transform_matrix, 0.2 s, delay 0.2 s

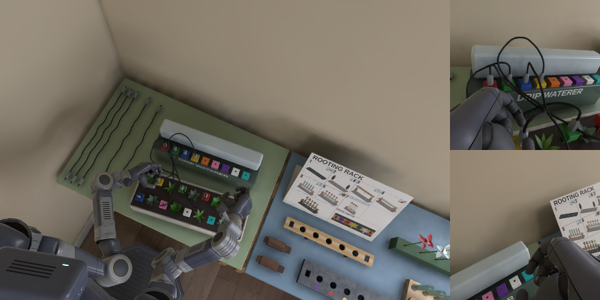R 519 -263 301, 48 56 -67, 76 -65 0, 12, tips 18 28 106, 17 66 107, 6 43 74, -10 40 66, -21 39 60. L 481 17 147, 6 -72 -69, -100 -7 -1, 9, tips 18 -30 107, 18 -62 108, 6 -45 63, -10 -43 56, -22 -42 51. Base. Camera 200 -272 1477, 36 7 -93, 40 -91 8
right matrix: 0.435 0.761 0.482 0.519 0.510 -0.649 0.564 -0.263 0.742 0.000 -0.670 0.301; gripper: 0.012; thumb: 0.018 0.028 0.106; index: 0.017 0.066 0.107; middle: 0.006 0.043 0.074; ring: -0.010 0.040 0.066; little: -0.021 0.039 0.060
left matrix: 0.044 -0.997 0.061 0.481 -0.690 -0.074 -0.720 0.017 0.723 -0.011 -0.691 0.147; gripper: 0.009; thumb: 0.018 -0.030 0.107; index: 0.018 -0.062 0.108; middle: 0.006 -0.045 0.063; ring: -0.010 -0.043 0.056; little: -0.022 -0.042 0.051
base: 0.000 0.000 0.000

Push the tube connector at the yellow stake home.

right matrix: 0.435 0.761 0.482 0.520 0.510 -0.649 0.564 -0.262 0.742 0.000 -0.671 0.301; thumb: 0.018 0.027 0.106; little: -0.021 0.039 0.059
left matrix: 0.044 -0.997 0.061 0.482 -0.689 -0.074 -0.721 0.017 0.723 -0.011 -0.691 0.156; gripper: 0.008; thumb: 0.017 -0.031 0.106; index: 0.017 -0.063 0.107; middle: 0.006 -0.044 0.073; ring: -0.010 -0.040 0.064; little: -0.021 -0.040 0.056
